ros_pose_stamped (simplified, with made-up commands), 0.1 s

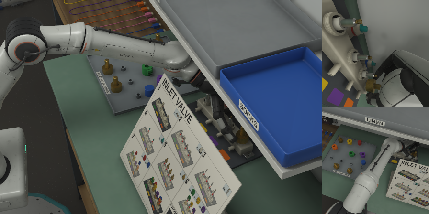R 837 -158 66, 11 -74 -67, 99 14 2, 25, tips 21 34 177, 22 99 178, 9 61 102, -14 58 90, -31 56 80. Base. Camera 407 -1131 1130, 14 72 -68, 98 -22 -3
pose: {position: {x: 0.8374, y: -0.1577, z: 0.0656}, orientation: {x: 0.602, y: 0.686, z: -0.263, w: 0.313}}
gripper: {position: 0.0249}
thumb: {thumb_x: 0.0206, thumb_y: 0.0339, thumb_z: 0.1770}
index: {index_x: 0.0220, index_y: 0.0990, index_z: 0.1782}
middle: {middle_x: 0.0089, middle_y: 0.0613, middle_z: 0.1024}
ring: {ring_x: -0.0140, ring_y: 0.0578, ring_z: 0.0898}
little: {little_x: -0.0311, little_y: 0.0561, little_z: 0.0799}
base: {forward: 0.0000, left: 0.0000, turn_left: 0.000}

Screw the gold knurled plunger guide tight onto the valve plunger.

pose: {position: {x: 0.8358, y: -0.1578, z: 0.0652}, orientation: {x: 0.567, y: 0.708, z: -0.258, w: 0.333}}
gripper: {position: 0.0243}
thumb: {thumb_x: 0.0210, thumb_y: 0.0345, thumb_z: 0.1770}
index: {index_x: 0.0210, index_y: 0.0988, index_z: 0.1782}
middle: {middle_x: 0.0088, middle_y: 0.0613, middle_z: 0.1049}
ring: {ring_x: -0.0140, ring_y: 0.0577, ring_z: 0.0924}
little: {little_x: -0.0301, little_y: 0.0562, little_z: 0.0820}
base: {forward: -0.0001, left: 0.0002, turn_left: 0.000}
